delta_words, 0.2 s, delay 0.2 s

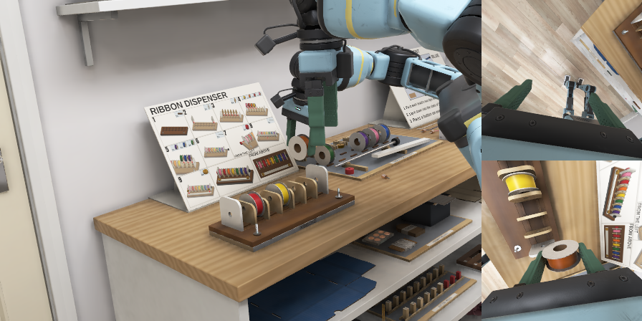R 123 380 1410, -13 98 15, -66 -20 73, 62. L 113 204 853, 0 100 0, 31 0 95, 110. Base. Camera 523, -2 28 96, 100 8 0

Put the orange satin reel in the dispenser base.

R left 60 up 2 near 83 tipaway 0 close 12
